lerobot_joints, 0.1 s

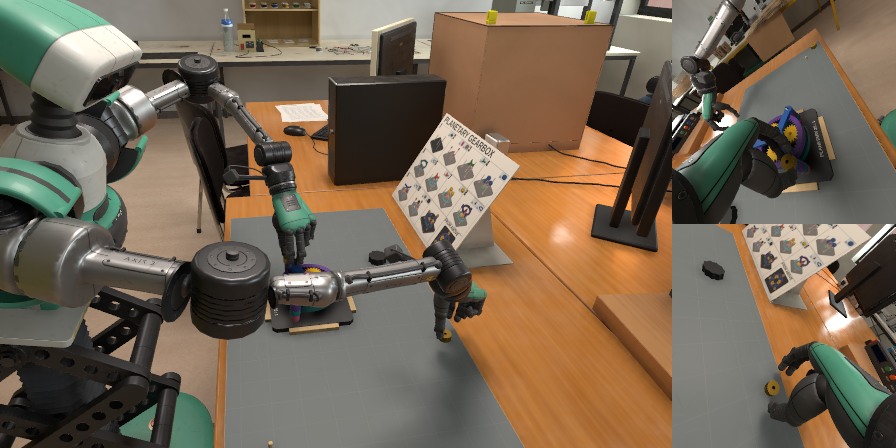R joints 96 22 -90 40 108 -51 -36, 738 -149 782, 0 0 -100, 71 71 0, 48, tips 15 16 124, 24 78 126, 6 78 125, -10 40 66, -22 39 60. L joints 125 51 -121 120 102 -35 -11, 455 58 828, 0 0 -100, -32 95 0, 23, tips 16 -27 124, 24 -65 125, 6 -65 125, -10 -43 56, -22 -42 51. Torso joints 157. Base. Camera 401 -784 1377, 16 86 -49, 98 -17 2
{"right_j1.pos": 95.5, "right_j2.pos": 22.3, "right_j3.pos": -89.8, "right_j4.pos": 39.9, "right_j5.pos": 108.5, "right_j6.pos": -50.6, "right_j7.pos": -36.2, "right_grip.pos": 50, "right_thumb_x.pos": 15.1, "right_thumb_y.pos": 15.8, "right_thumb_z.pos": 124.4, "right_index_x.pos": 23.6, "right_index_y.pos": 78.5, "right_index_z.pos": 125.8, "right_middle_x.pos": 6.2, "right_middle_y.pos": 78.3, "right_middle_z.pos": 125.3, "right_ring_x.pos": -9.9, "right_ring_y.pos": 40.1, "right_ring_z.pos": 66.4, "right_little_x.pos": -21.5, "right_little_y.pos": 38.7, "right_little_z.pos": 60.0, "left_j1.pos": 125.2, "left_j2.pos": 50.5, "left_j3.pos": -120.7, "left_j4.pos": 119.5, "left_j5.pos": 102.1, "left_j6.pos": -35.0, "left_j7.pos": -11.0, "left_grip.pos": 24, "left_thumb_x.pos": 16.0, "left_thumb_y.pos": -27.3, "left_thumb_z.pos": 123.6, "left_index_x.pos": 24.2, "left_index_y.pos": -65.2, "left_index_z.pos": 124.9, "left_middle_x.pos": 6.3, "left_middle_y.pos": -64.9, "left_middle_z.pos": 124.6, "left_ring_x.pos": -10.0, "left_ring_y.pos": -42.9, "left_ring_z.pos": 56.0, "left_little_x.pos": -21.8, "left_little_y.pos": -41.7, "left_little_z.pos": 51.0, "t1.pos": 156.6, "forward.pos": 0.0, "left.pos": 0.0, "turn_left.pos": 0.0}

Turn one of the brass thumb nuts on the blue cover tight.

{"right_j1.pos": 95.4, "right_j2.pos": 22.3, "right_j3.pos": -89.2, "right_j4.pos": 39.9, "right_j5.pos": 107.8, "right_j6.pos": -50.7, "right_j7.pos": -36.1, "right_grip.pos": 49, "right_thumb_x.pos": 15.1, "right_thumb_y.pos": 15.6, "right_thumb_z.pos": 124.4, "right_index_x.pos": 23.6, "right_index_y.pos": 78.1, "right_index_z.pos": 125.8, "right_middle_x.pos": 6.3, "right_middle_y.pos": 78.9, "right_middle_z.pos": 125.2, "right_ring_x.pos": -9.9, "right_ring_y.pos": 40.1, "right_ring_z.pos": 66.6, "right_little_x.pos": -21.3, "right_little_y.pos": 38.7, "right_little_z.pos": 60.1, "left_j1.pos": 127.1, "left_j2.pos": 51.2, "left_j3.pos": -121.9, "left_j4.pos": 125.6, "left_j5.pos": 78.8, "left_j6.pos": -35.9, "left_j7.pos": 24.7, "left_grip.pos": 22, "left_thumb_x.pos": 17.0, "left_thumb_y.pos": -29.5, "left_thumb_z.pos": 123.0, "left_index_x.pos": 24.0, "left_index_y.pos": -64.6, "left_index_z.pos": 124.8, "left_middle_x.pos": 6.3, "left_middle_y.pos": -64.4, "left_middle_z.pos": 124.6, "left_ring_x.pos": -10.5, "left_ring_y.pos": -42.4, "left_ring_z.pos": 56.4, "left_little_x.pos": -21.1, "left_little_y.pos": -40.8, "left_little_z.pos": 51.7, "t1.pos": 156.2, "forward.pos": 0.0, "left.pos": -0.1, "turn_left.pos": 0.0}
